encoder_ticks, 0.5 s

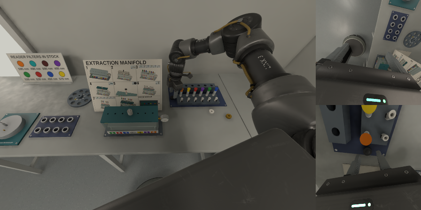R joints 98 30 -126 81 -60 12 52, 586 -313 57, -1 1 -100, -100 0 1, 46. L joints 156 49 -139 112 -83 38 -155, 421 419 379, -1 0 -100, 92 -39 0, 110. Torso joints 775. Base. Head -21 52. Camera 121 -27 624, 57 -22 -79, -36 -93 0
3166,2391,616,2973,1371,2185,2641,46,3820,2602,469,3323,1102,2481,282,110,775,0,0,2048,1807,2639

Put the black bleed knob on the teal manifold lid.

3153,2388,615,2969,1382,2175,2641,46,3822,2599,469,3319,1099,2485,279,110,773,0,0,2048,1808,2639
